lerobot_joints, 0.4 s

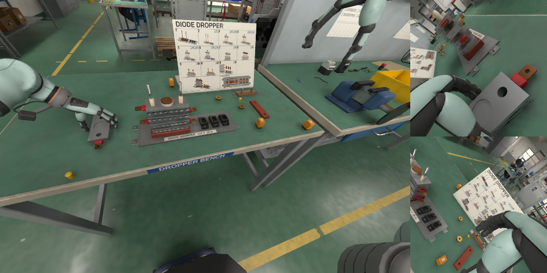R joints 102 105 -39 102 144 -114 57, 468 -371 321, 0 0 -100, 98 21 0, 72, tips 13 -3 104, 20 82 105, 5 82 105. L joints 90 52 -60 55 144 -93 -42, 664 197 14, 0 0 -100, -5 100 0, 76, tips 13 5 104, 20 -84 106, 5 -83 105. Torso joints 119. Base. Camera 236 -28 396, 60 -25 -76, -29 -95 9
{"right_j1.pos": 102.2, "right_j2.pos": 105.2, "right_j3.pos": -38.5, "right_j4.pos": 101.8, "right_j5.pos": 143.9, "right_j6.pos": -113.7, "right_j7.pos": 56.5, "right_grip.pos": 90, "right_thumb_x.pos": 12.6, "right_thumb_y.pos": -3.1, "right_thumb_z.pos": 104.4, "right_index_x.pos": 20.1, "right_index_y.pos": 81.7, "right_index_z.pos": 105.3, "right_middle_x.pos": 5.4, "right_middle_y.pos": 81.9, "right_middle_z.pos": 105.4, "left_j1.pos": 90.2, "left_j2.pos": 51.7, "left_j3.pos": -60.0, "left_j4.pos": 54.8, "left_j5.pos": 144.3, "left_j6.pos": -92.6, "left_j7.pos": -41.5, "left_grip.pos": 94, "left_thumb_x.pos": 12.9, "left_thumb_y.pos": 4.8, "left_thumb_z.pos": 104.3, "left_index_x.pos": 20.4, "left_index_y.pos": -83.5, "left_index_z.pos": 105.6, "left_middle_x.pos": 5.1, "left_middle_y.pos": -83.3, "left_middle_z.pos": 105.3, "t1.pos": 119.3, "forward.pos": 0.0, "left.pos": 0.0, "turn_left.pos": 0.0}

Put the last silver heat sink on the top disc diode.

{"right_j1.pos": 102.2, "right_j2.pos": 105.2, "right_j3.pos": -38.5, "right_j4.pos": 101.8, "right_j5.pos": 143.9, "right_j6.pos": -113.7, "right_j7.pos": 56.5, "right_grip.pos": 90, "right_thumb_x.pos": 12.7, "right_thumb_y.pos": -3.0, "right_thumb_z.pos": 104.4, "right_index_x.pos": 20.1, "right_index_y.pos": 81.7, "right_index_z.pos": 105.3, "right_middle_x.pos": 5.4, "right_middle_y.pos": 81.9, "right_middle_z.pos": 105.5, "left_j1.pos": 90.1, "left_j2.pos": 51.8, "left_j3.pos": -60.0, "left_j4.pos": 54.9, "left_j5.pos": 144.2, "left_j6.pos": -92.4, "left_j7.pos": -41.5, "left_grip.pos": 81, "left_thumb_x.pos": 12.9, "left_thumb_y.pos": -1.2, "left_thumb_z.pos": 104.3, "left_index_x.pos": 20.4, "left_index_y.pos": -79.5, "left_index_z.pos": 105.6, "left_middle_x.pos": 5.1, "left_middle_y.pos": -78.2, "left_middle_z.pos": 105.3, "t1.pos": 119.3, "forward.pos": -0.1, "left.pos": 0.0, "turn_left.pos": 0.0}
